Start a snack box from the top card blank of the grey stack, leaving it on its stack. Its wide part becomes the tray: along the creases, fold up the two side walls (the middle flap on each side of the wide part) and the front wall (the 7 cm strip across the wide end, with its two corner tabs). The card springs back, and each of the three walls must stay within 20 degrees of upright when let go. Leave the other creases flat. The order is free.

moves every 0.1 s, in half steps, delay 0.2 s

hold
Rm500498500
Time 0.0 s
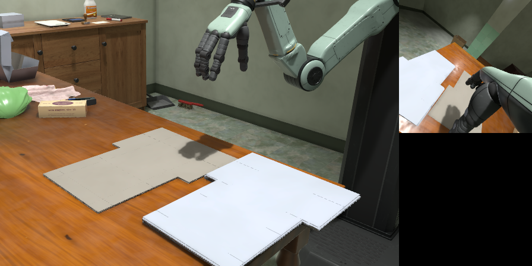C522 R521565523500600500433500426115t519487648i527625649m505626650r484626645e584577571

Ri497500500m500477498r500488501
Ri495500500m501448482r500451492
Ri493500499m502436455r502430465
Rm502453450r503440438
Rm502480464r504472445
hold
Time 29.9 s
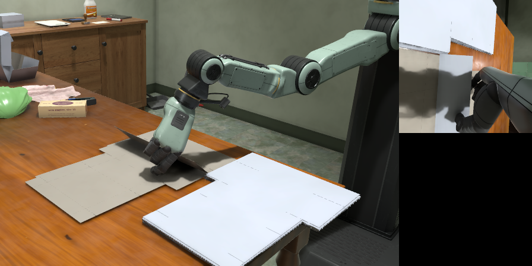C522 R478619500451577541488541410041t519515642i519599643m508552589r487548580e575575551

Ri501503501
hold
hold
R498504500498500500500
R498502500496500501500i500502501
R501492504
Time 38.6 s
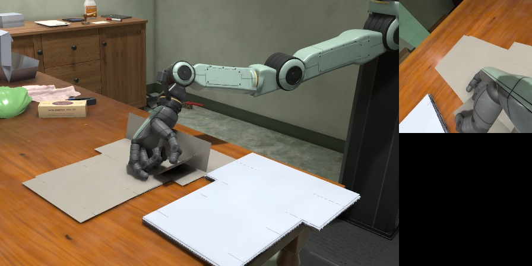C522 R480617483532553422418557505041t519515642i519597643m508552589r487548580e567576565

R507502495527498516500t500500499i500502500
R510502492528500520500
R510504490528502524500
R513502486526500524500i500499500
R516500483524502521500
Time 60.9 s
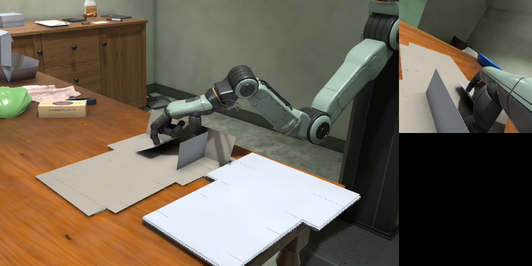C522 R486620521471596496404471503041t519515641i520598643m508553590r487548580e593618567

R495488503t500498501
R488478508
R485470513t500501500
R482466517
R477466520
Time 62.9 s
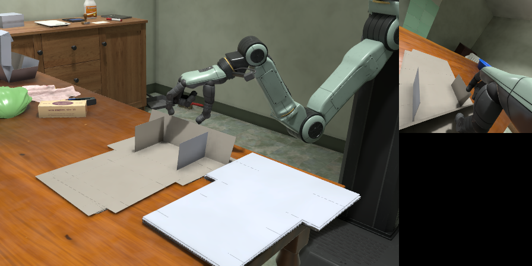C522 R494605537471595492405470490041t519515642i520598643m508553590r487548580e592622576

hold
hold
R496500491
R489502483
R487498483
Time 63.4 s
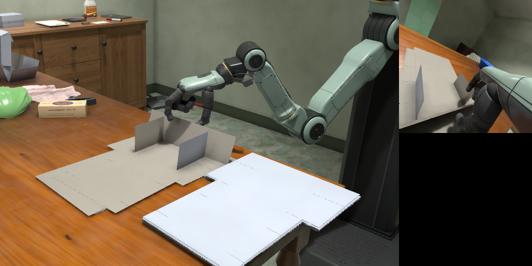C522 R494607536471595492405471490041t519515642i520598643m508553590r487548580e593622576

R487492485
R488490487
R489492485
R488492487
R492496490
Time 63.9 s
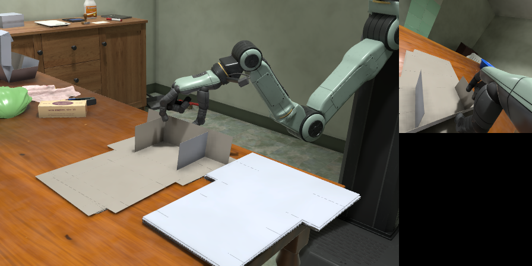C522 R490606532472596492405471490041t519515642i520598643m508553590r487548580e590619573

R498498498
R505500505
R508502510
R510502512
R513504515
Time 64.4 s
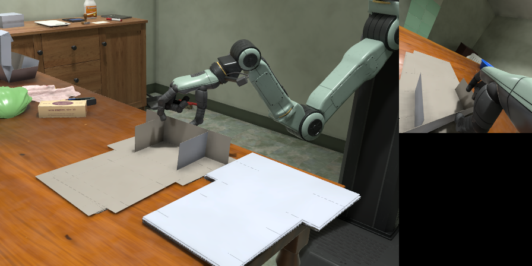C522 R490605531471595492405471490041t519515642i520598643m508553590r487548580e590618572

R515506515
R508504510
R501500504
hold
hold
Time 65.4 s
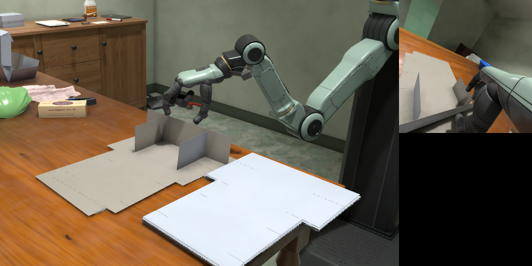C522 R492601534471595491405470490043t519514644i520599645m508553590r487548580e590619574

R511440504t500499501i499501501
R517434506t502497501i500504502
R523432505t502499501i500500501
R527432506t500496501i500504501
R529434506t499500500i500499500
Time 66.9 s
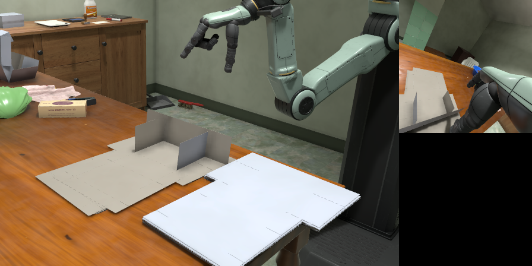C522 R508562537471595492405471490076t519491649i519620650m508553590r487548580e578598564

hold
hold
hold
hold
hold
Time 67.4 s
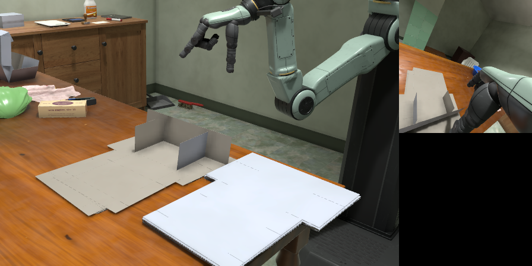C522 R508562537471595492405471490081t519487648i519622649m508553590r487548580e578598564

hold
hold
hold
hold
hold
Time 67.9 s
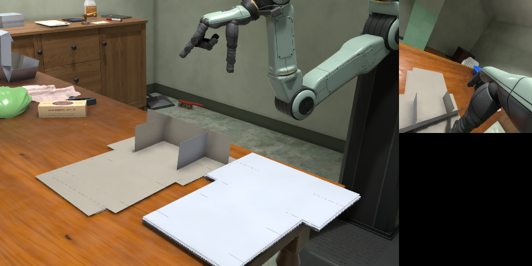C522 R508562537471595492405471490081t519487648i519622649m508553590r487548580e578598564

done
